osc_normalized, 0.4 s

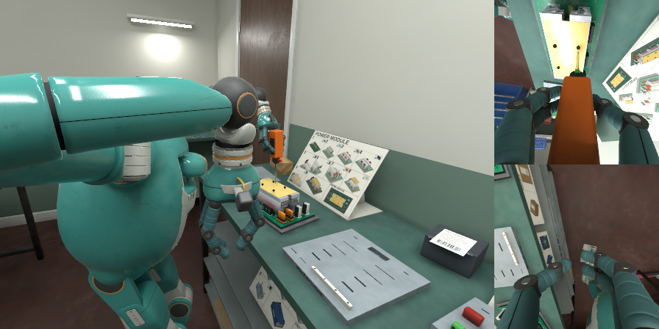R 269 -397 222, 0 1 -100, -97 -25 0, 14, tips 0 -16 145, 12 14 146, -12 15 146. L 454 178 242, 27 -49 -83, 87 50 -1, 35, tips 0 26 145, 12 -27 146, -12 -26 146. Base. Camera 261 -755 482, 8 95 -31, 100 -8 2

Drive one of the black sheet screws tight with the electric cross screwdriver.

[0.000, 0.000, 0.000, 0.000, 0.000, 0.000, 0.78, 0.000, 0.000, 0.000, 0.000, 0.000, 0.000, 0.000, 0.000, 0.000, -0.001, 0.005, 0.104, 0.000, 0.000, 0.000, 0.68, 0.000, 0.000, 0.000, 0.000, 0.000, 0.000, 0.000, 0.000, 0.000, 0.000, 0.000, 0.000]
